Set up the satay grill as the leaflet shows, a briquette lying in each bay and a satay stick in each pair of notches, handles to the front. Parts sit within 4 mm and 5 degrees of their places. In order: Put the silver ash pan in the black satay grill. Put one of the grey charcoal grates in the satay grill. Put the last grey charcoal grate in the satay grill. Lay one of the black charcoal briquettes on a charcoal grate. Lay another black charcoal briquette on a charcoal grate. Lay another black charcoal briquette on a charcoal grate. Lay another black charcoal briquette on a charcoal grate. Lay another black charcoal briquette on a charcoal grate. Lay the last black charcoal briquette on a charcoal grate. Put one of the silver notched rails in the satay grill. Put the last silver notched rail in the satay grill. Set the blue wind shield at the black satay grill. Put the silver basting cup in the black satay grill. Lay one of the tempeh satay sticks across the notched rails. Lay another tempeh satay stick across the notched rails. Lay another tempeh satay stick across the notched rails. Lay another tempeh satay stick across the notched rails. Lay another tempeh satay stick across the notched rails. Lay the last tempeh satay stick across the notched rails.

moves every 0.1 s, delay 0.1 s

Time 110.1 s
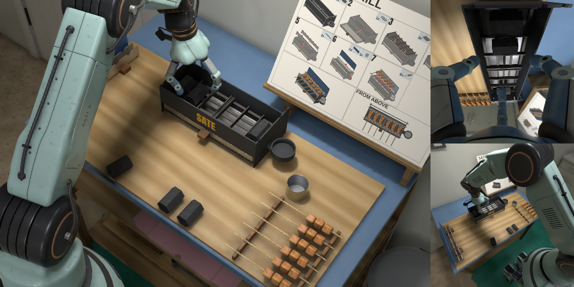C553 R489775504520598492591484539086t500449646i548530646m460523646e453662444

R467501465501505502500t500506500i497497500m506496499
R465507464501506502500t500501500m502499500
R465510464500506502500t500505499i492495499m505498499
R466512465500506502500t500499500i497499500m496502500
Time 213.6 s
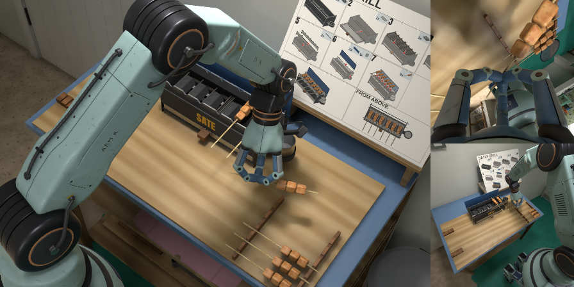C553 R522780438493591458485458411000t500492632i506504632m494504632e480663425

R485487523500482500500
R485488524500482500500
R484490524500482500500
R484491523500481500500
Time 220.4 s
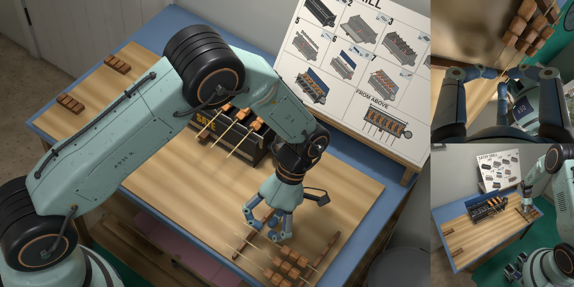C553 R528797414475591466446458428022t500481633i517509633m484509633e494671415

R500503500
hold
hold
hold
R500507500
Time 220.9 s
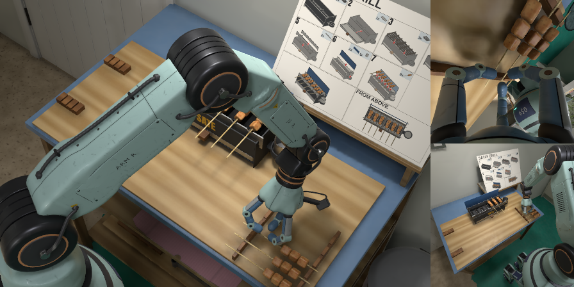C553 R528799414474591466445458428022t500481633i517509633m484509633e496673415

R500515500t500506500i496498500m504498500
R500516500
R500513500i495498500m504498500
R499508500t500504500i495497500m504497500
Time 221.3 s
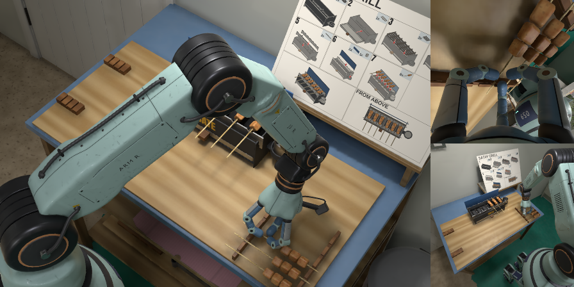C553 R528804414474591466445458428014t500486633i514508633m486508633e497676416

Rt500504500i496497500m504497500
Rt500504500i496497500m504497500
Rt500499500i495497500m505498500
Rt500499500m505497500
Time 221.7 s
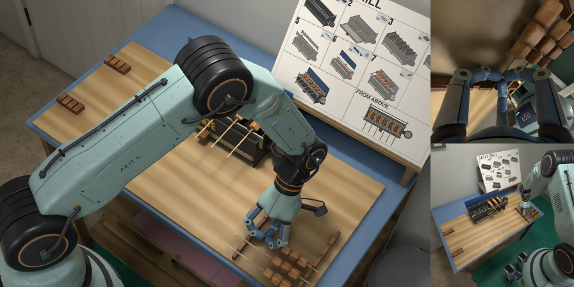C553 R527806414474591466445458428005t500490633i509506633m490505633e498678416

Ri495497499m505497499
Rt500502499i498498498m502499498
Rt500505497i495497495m504497495
Rt500507495i492495492m508495492
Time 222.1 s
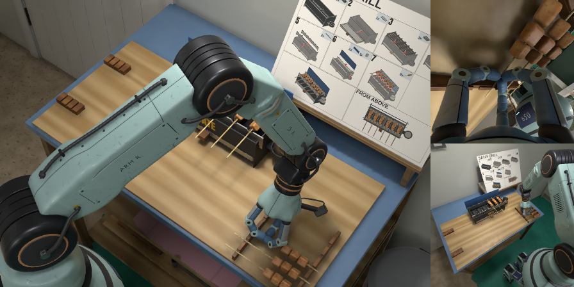C553 R527806414474591466445458428002t500489633i507504634m493504633e498678416

Rt500507495i491495492
hold
Rt500504498i494496496m505497497
R500500500t500502500i497498498m503498499
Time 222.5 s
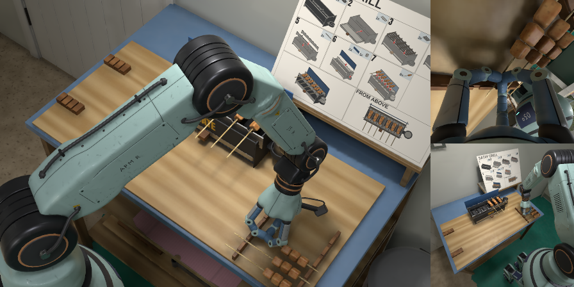C553 R528806414475591466445458428000t500491631i506504631m494503631e498677416

R500492500
R499482502500498500500m503498498
R494471509500494500500i496498497m504498498
R489464517500489500500
